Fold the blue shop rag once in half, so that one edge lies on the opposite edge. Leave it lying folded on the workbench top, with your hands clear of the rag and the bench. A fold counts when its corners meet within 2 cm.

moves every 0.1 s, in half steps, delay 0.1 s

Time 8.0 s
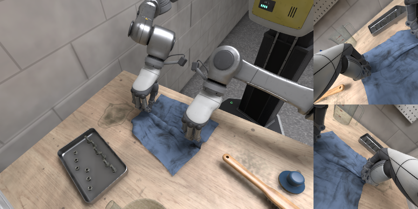C548 R479629358496600496437494423000t518549632i524559634m506558634r489557631e494578468 L514629329496600495564506577000t517456635i525443636m506445635r489448631e613595313

Rt499493503i500502501m500501501r500498500 Lt501487495i498508497m500504498
Rt499497503i500498501m500497502 Lt501486495i498509497m499505498
Rt499494502i501500500m500502501r500504500 Lt500494498i499505498m500502499
Rt499492500i500505500m500506500r500508500 Lt500499499i499501499m500497500r500496500
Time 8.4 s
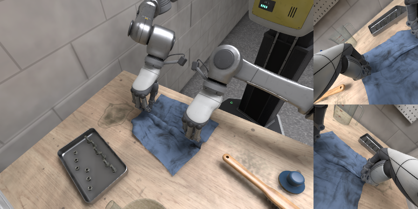C548 R479629358496600496437495423000t518545634i524560636m506558635r489555631e494578468 L514629329496600495564506577000t518453634i525444635m506446635r489445632e612595313

Rt498489500i500509500m500511500r500511500 Lt498512500i501489501m500491500r500488501
Rt498488500i500512500m500512500r500512500 Lt496522500i501480501m500479502r500476501
R502500501t498489500i500511500m500511500r500512500 L500500500t496524500i500482500m500478500r500482500
Lt497516500i499485499m500483500r500490499
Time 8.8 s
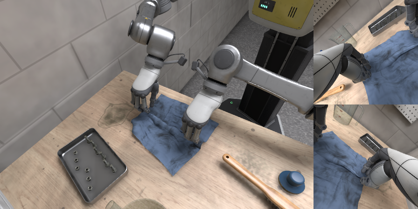C548 R479629358496600496437495423020t516533634i525569635m506569635r489568631e494578468 L514629329496600495564506577021t515468634i526430636m506431636r489428633e612595313

R502502501501500498500 L500502500501500498500r500495499
L500502500t500502500
R500502503 L498502499
L500502500501500498500
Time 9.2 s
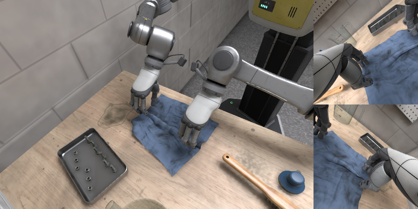C548 R479629358497600497437495423031t515527634i525574635m506574635r489575631e494578468 L514629329497600496564505577044t514479634i525420635m506419635r489420631e612595313

R503502502 L500502500
R503502502501502498500 L500500500
R502502501 L500502500
R502502501 L500502500503500500500
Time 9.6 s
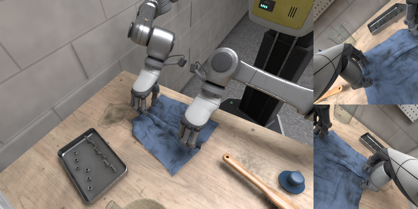C548 R479630358498600497436496423031t515527634i525575635m506574635r489575631e494579467 L513630328497600496564504577044t514479634i525420635m506419635r489419631e612596313

R502502501 L498502499
R502508501 L500508500
R502516501 L502516501
R503522502 L502522501
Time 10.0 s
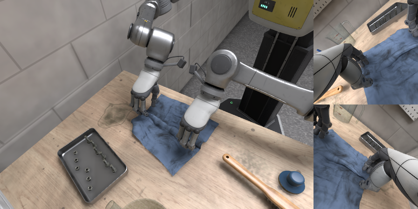C548 R479632358498600497436497423031t515527634i525575635m506574635r489575631e494580467 L513632328498600498564503577044t514479634i525420635m506419635r489419631e612597314

R500522503 L502522501
R500520503 L502520501
R502514501 L502514501
R502506501500500500500 L502508501
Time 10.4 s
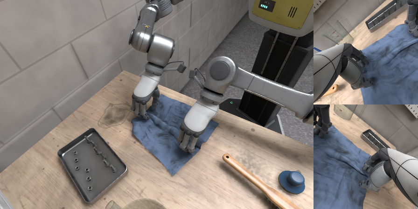C548 R479637358498600497436497423031t515527634i525575635m506574635r489575631e495582467 L513637328498600498564503577044t514479634i525420635m506419635r489419631e613599314

R502502501t500501500i500499500m500499500r500499500 Lt500499500r500501500
R502502501t500503500r500497500 L500500500r500503500
R500502500t501508498i500496499m500498499r500495500 L498502499t500495500i500502500m500501500r500505500
R498504499t501513497i500494498m500497499 L497502498t501490499i499505500m500502500
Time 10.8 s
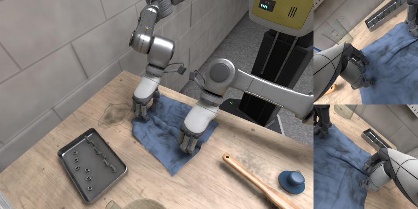C548 R479637358498600497436497423029t515528634i525574635m506574635r489573631e495582467 L513637328498600498564503577044t514479634i525420635m506419635r489421631e613599315

R498504496t501514497i499493498m500496499r500497500 L496504495t501486498i499506499m500503499
R498502496499500502500t500509498 L496504495497500500500t501488498i499506499m500504499r500502500
R500502497t499505499i500497500r500498500 L495504496t501488498i500506499m500505499r500503500
R500502497t499503499i500497500m500498500r500498500 L497504498t500492498
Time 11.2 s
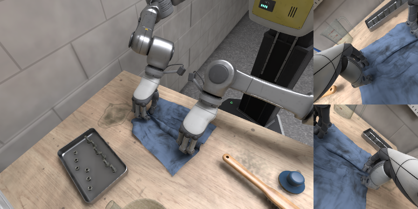C548 R479638357498600497436496423009t517542631i524566633m506569634r489569631e495582466 L512638327498600497564504577027t516468632i524426634m506423634r489425631e612599315

R500500497499500502500t499503499r500498500 L497502498499500502500t500493499i500504500m500504500r500503500
R500500497t499503499i500498500m500498500r500498500 L498502496t499495499i500504499m500503500r500503500
R500500497t499503500i500498500r500498500 L497500498499500502500t499496500m500503500r500503500
R498500499t499502500r500498500 L497500498t499496499i500503500m500503500r500503500
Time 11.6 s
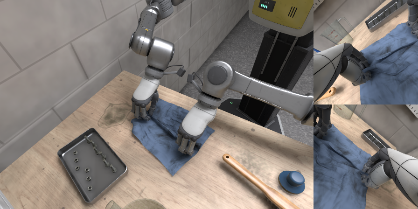C548 R478638357497600496436495423004t518544630i524563633m506567633r489566631e495582465 L511638326497600497564504577014t517460631i524432633m506428634r489429631e612599315

R498500499t499502500i500499500m500499500r500498500 L495500496t499497499r500503500
R500500497499500502500t499503499i500499500m500498500r500498500 L495500496499500502500t499497499i500503500m500503500r500503500
R498500496t499503499 L497500498t499498500r500503500
Rt499503499i500498500r500498500 L498500496t499498500i500501500m500502500
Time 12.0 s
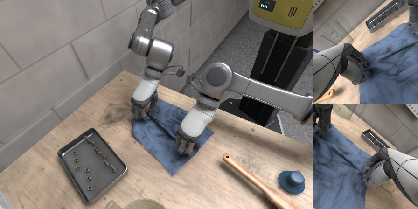C548 R478638356496600496436495423002t518545631i524562633m506565633r489564631e496582465 L510638325496600496564505577007t518457630i524436633m506432634r489433631e612599315

R498500499t499503499 L497500498t499498500i500501500r500502500
R498500499t499504499m500499500 L497500498t499497499i500501500m500501500
Rt499504499 Lt499497499i500501500m500501500r500502500
R500500500499500502500t499504499 L502498501t499498499i500501500
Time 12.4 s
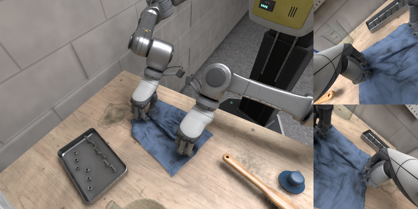C548 R477638355496600496436495423001t518545631i524561633m506564634r489562631e496582464 L509638324496600496564506577002t518455630i524438633m506434633r489435631e611599315

Rt499505499i500498500m500498500r500499500 Lt499498500m500501501
R500498503t499505499i500497499 L502496501t499498500i500501500
Rt500505499 Lt499498500i500502500r500501500
R502498501t500505498i499496499m500498500r500498500 Lt499497500i500503500m500502500r500502500
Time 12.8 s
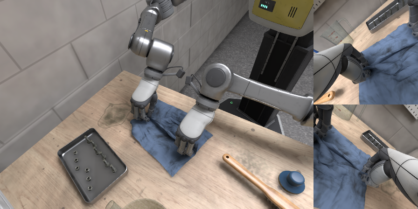C548 R477638355496600495436494423001t518546632i524562634m506563634r489562631e496582465 L509638324496600496564506577001t518454631i524438633m506435634r489436631e612599315

R502496501t500505498 L500496503t499497499
Rt500505498 Lt499496499i500504499m500502500r500502500
Rt500506498m500498499 Lt499496499m500502500r500502500
Rt500506498i500495498 Lt499495499
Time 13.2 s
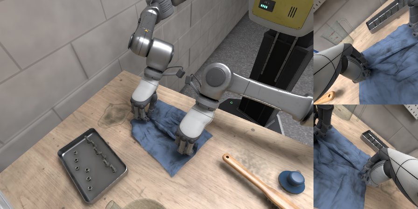C548 R477638355496600496436494423000t518546632i524562634m506562634r489560631e496582465 L509638324496600496564506577000t518454632i525439634m506438634r489439631e611599315

Rt500506498 Lt500495499i499505499
Rt500506498 Lt500495498m500502499r500501500
R500494503t500506498i499495499 L502494501t500494498r500502500
R500490503t500506498 L502490501t500494498i499506498m500503499
R504482505t500506498 L505482504t500494498e495488496
R508476509t500507498m500498500r500499500 L508476509t500494498e496486495
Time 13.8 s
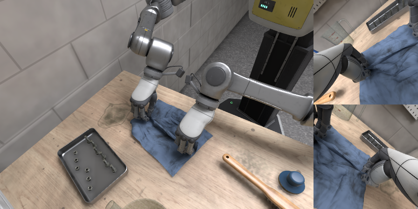C548 R477637355496600496436494423000t518545632i524561635m506562634r489560631e495581465 L509637324496600496564506577000t518454632i524439635m506439634r489441631e611598314

R517460517t500507498 L517460517t500493498e498484493
R524444528t500507497i500495498 L526442529t500493498e499482492
R530426537t500508497i500494498m500497499r500499500 L534426538498502499500t500493498r499501500e497476490
R535418540501502498500t500508497 L538418546t500493497i499507498m500502500e494474491
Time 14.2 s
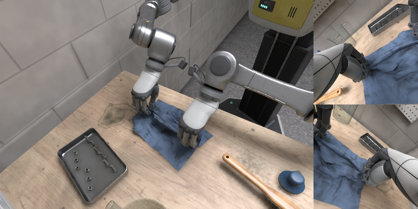C548 R480629358495600495436493423000t518546632i524561635m506562635r489559631e494578468 L512629327496600496564506577000t518453632i524438635m506439634r489442631e612595313

R537416544t500508497i499494498 L540416547500502500500t500493497r500501500e490472493
R538420546501502498500t500508497 L542418548t500493497e487462491
R538422546t500508497 L543422549t500492497m500502499r500501500e490434480
R538426546t500508497 L543424549500502497500t500492497e493404472
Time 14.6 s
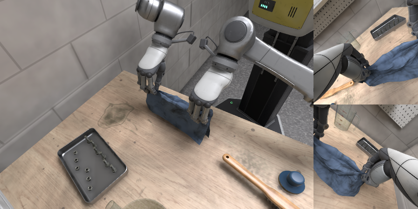C548 R488611368496600495435493424000t518546632i525561635m506561634r489558631e490567477 L521611338495600495565507576000t518454632i524439635m506440634r489443631e611585309

R533440539t500508497 L536440539t500492497e494404478
R523458527t500508497 L527458527t500492497e499428484
R512478514t500508497 L514478515t500492497e499456492
Rt500508497 Lt500492497e497480498
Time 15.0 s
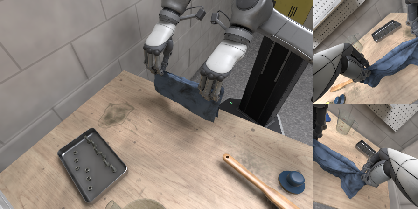C548 R494600375496600495435493424000t518546632i525561635m506561634r489558631e489562480 L528600345496600495566507575000t518454632i524439635m506440634r488443631e610569306

Rt500508497 Lt500492497
Rt500508497 Lt500492497
Rt500508497 L503496502t500492497
Rt500508497 Lt500492497
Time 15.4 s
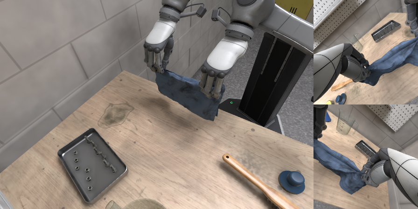C548 R494599375496600496435494424000t518546632i525561635m506561634r489558631e489562480 L528600345496600495566506575000t518454632i524439635m506440634r488443631e610569306

R503498502t500508497 Lt500492497
Rt500508497 L503498502t500492497
Rt500508497 Lt500492497
Rt500508497 Lt500492497
